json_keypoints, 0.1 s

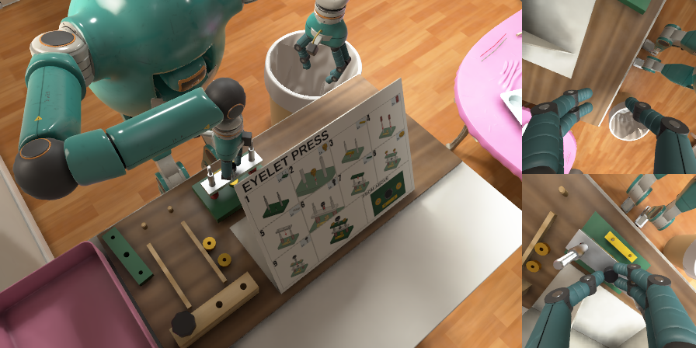R 417 -50 122, -3 1 -100, -71 70 3, 12, tips 0 -15 145, 12 14 146, -12 14 146. L 374 232 214, 0 0 -100, -93 -37 0, 46, tips 0 32 145, 12 -31 146, -12 -31 146. Base. Camera 834 -287 900, -40 31 -86, 60 80 1
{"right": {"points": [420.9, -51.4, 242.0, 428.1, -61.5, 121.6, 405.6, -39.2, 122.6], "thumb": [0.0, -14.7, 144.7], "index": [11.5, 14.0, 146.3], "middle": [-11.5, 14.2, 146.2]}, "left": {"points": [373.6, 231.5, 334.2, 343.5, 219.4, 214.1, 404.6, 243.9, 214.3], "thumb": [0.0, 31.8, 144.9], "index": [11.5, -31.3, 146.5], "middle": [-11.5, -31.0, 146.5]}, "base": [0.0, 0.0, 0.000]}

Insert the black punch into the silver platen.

{"right": {"points": [420.9, -51.3, 237.0, 424.1, -57.5, 116.8, 409.6, -43.2, 117.4], "thumb": [0.0, 0.1, 138.3], "index": [11.5, 2.9, 142.3], "middle": [-11.5, 3.4, 142.4]}, "left": {"points": [373.6, 231.5, 334.2, 343.3, 219.4, 214.1, 404.7, 244.0, 214.3], "thumb": [0.0, 31.2, 145.0], "index": [11.5, -31.2, 146.4], "middle": [-11.5, -30.9, 146.4]}}
